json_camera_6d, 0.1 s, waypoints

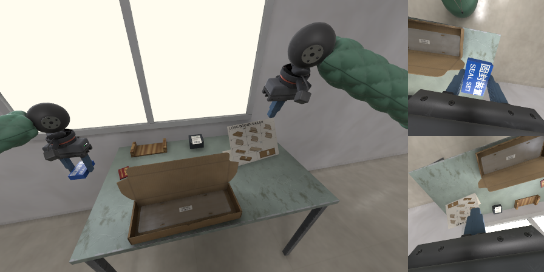R 230 -77 501, -5 60 80, -99 9 -13, 0. L -452 122 547, 0 84 55, -99 8 -12, 49. Base. Camera 1650, 0 -84 -55
{"right": {"position": [0.230, -0.077, 0.501], "rotation": [0.153, 0.794, -0.588, -0.987, 0.095, -0.128], "gripper": 0.000}, "left": {"position": [-0.452, 0.122, 0.547], "rotation": [0.146, 0.541, -0.828, -0.989, 0.079, -0.122], "gripper": 0.049}, "base": [0.000, 0.000, 0.000]}

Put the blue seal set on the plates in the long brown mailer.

{"right": {"position": [0.229, -0.077, 0.500], "rotation": [0.153, 0.795, -0.587, -0.987, 0.095, -0.129], "gripper": 0.000}, "left": {"position": [-0.452, 0.122, 0.547], "rotation": [0.146, 0.540, -0.829, -0.989, 0.079, -0.123], "gripper": 0.047}, "base": [-0.021, 0.008, 0.064]}
